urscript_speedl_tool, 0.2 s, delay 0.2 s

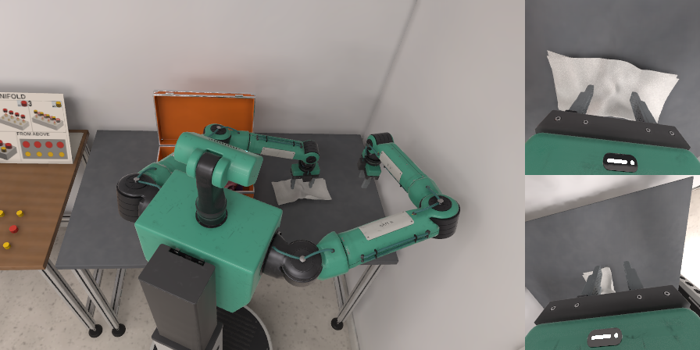R 483 1144 947, 0 100 1, 2 1 -100, 42. L 268 1299 1030, 0 100 -1, 99 0 15, 69. Base. Camera 1329, 6 77 64, 100 -8 0

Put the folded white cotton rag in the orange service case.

speedl(in_tool([0.000, 0.000, 0.000, 0.00, 0.00, 0.00]), a=5) # right
rq_move(158) # right
speedl(in_tool([0.002, 0.007, 0.026, 0.00, 0.00, 0.00]), a=5) # left
rq_move(82) # left
set_base([0.000, 0.000, 0.00])
